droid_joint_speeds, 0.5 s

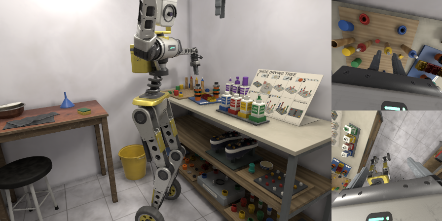R joints 158 28 -135 74 -36 105 -150, 407 -225 1345, 0 0 -100, 0 -100 0, 110. L joints 105 115 -101 47 -94 81 -23, 58 792 965, 10 9 -99, 70 -72 0, 30. Torso joints 463. Base. Camera 542 -1181 1231, -36 88 -30, 93 37 -4

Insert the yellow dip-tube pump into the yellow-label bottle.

[0.00, -0.01, 0.00, -0.01, 0.00, 0.01, 0.00, 0.00, 0.10, 0.02, -0.05, 0.05, -0.07, 0.00, 0.03, 0.73, -0.003, 0.000, 0.000, 0.000]
